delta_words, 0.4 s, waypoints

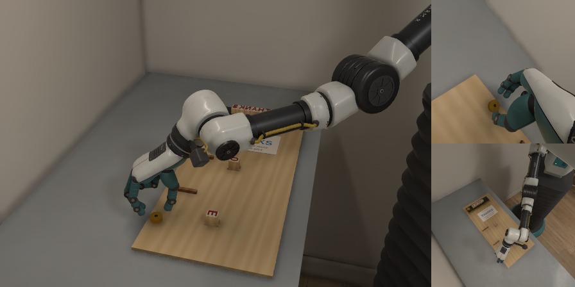R -114 609 733, 0 100 0, -100 0 -9, 36, tips 15 21 124, 24 73 125, 6 72 125, -10 40 66, -21 39 60. Base. Camera 654, 1 53 85, 100 -1 0

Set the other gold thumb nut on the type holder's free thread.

R down 21 close 1t500500500i500500500m500500500r500500500l500500500 B500500500
